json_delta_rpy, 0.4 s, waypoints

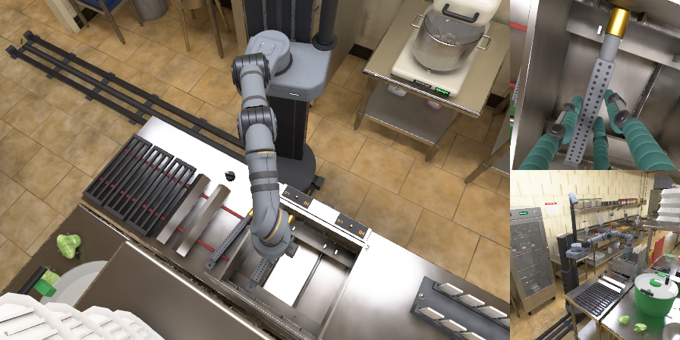R 686 155 1037, 0 0 -100, -69 73 0, 38. Base. Camera 904 242 2072, -41 -18 -89, -26 96 -8

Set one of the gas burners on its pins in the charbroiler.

{"arm": {"position": {"x": 0.0, "y": -1.2, "z": -7.2}, "grip": 0.23}}
